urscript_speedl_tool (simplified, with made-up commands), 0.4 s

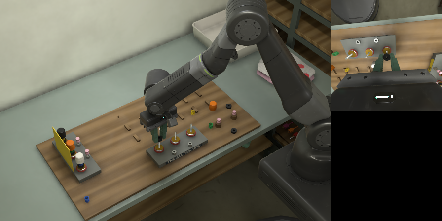R -25 1210 1105, 0 100 0, -83 0 -56, 20. Base. Camera 2091, 0 70 71, 100 0 0

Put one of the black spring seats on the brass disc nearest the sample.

speedl(in_tool([0.000, 0.000, 0.036, 0.00, 0.00, 0.00]), a=5)
rq_move(219)
set_base([0.000, 0.000, 0.000])
